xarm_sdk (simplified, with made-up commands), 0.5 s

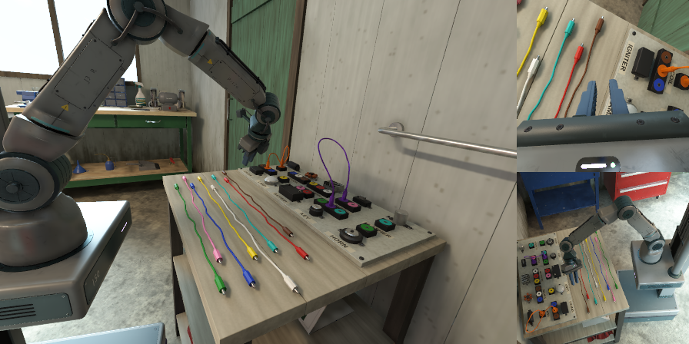R 550 249 100, -10 55 -83, 76 58 30, 18. Base. Camera 386 -521 318, 24 92 -31, 97 -23 7
arm.set_servo_cartesian([549.5, 249.0, 100.2, 160.0, -28.3, 137.3])
arm.set_gripper_position(137)
base.move(0.0, 0.0, 0.0)

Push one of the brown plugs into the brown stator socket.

arm.set_servo_cartesian([513.6, 311.2, 82.7, 170.5, -44.3, 116.7])
